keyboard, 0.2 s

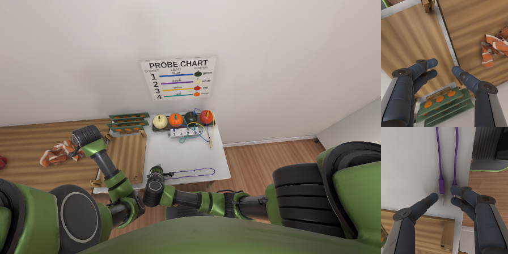R -174 780 162, -6 98 19, 17 20 -97, 21, tips 0 -20 145, 12 19 147, -12 18 146. L -527 658 268, -20 98 -2, -92 -18 36, 26, tips 0 22 145, 12 -21 147, -12 -21 147. Base. Camera 1701, 0 84 54, 100 0 0

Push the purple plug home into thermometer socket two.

R> a2 f10 s8 k5 e3 l1 x1
